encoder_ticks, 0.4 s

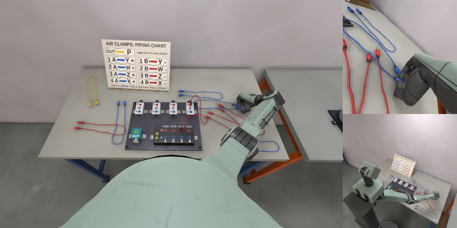R joints 45 48 40 32 -68 -61, 669 -430 2, 0 1 -100, 99 16 0, 1, tips 23 41 128, 25 67 130, 8 54 76, -13 52 68. Torso joints 673. Base. Head 0 56. Camera 101 0 782, 56 0 -83, 0 -100 0
2560,2591,2502,2416,1280,1350,1,23,41,128,25,67,130,8,54,76,-13,52,68,673,0,0,2048,2049,2685

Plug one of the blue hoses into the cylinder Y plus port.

2558,2591,2498,2415,1284,1349,4,23,38,129,24,71,130,8,53,77,-13,51,68,673,0,0,2048,2049,2685
